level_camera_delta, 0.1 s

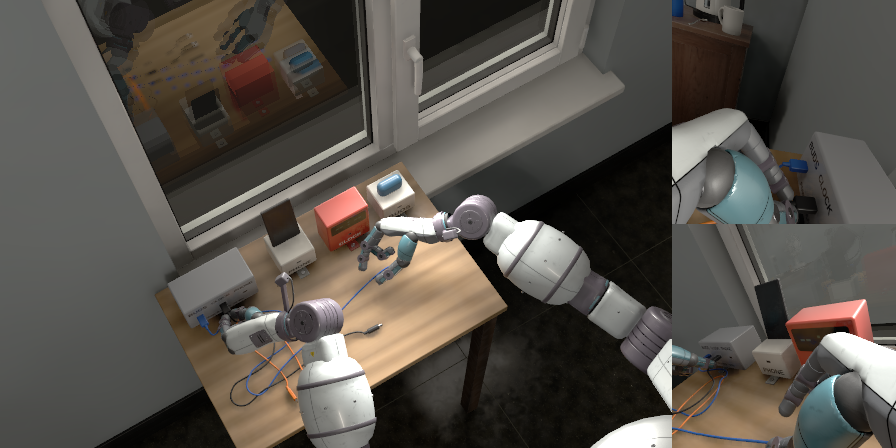R -43 1897 882, -55 60 -58, -75 -5 65, 13, tips 22 35 153, 23 81 155, 9 54 92. L -349 1901 779, -44 68 59, 76 -7 64, 0, tips 21 -46 153, 24 -68 155, 9 -54 84. Base. Camera 1946, -6 88 46, 100 7 0

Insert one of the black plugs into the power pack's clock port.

R494495488507495499494t500503500i500497499m500501499 L501500499500500500501t501506500i499493499m500500508 B500500500
